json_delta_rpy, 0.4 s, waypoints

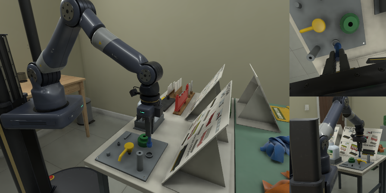R 563 -231 112, 0 0 -100, 43 90 0, 11. Camera 558 -749 450, -2 93 -35, 100 2 0

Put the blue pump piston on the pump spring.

{"arm": {"position": {"x": 2.0, "y": 119.2, "z": 111.3}, "rotation": {"roll": 0.3, "pitch": 0.0, "yaw": 0.0}, "grip": 0.00}}
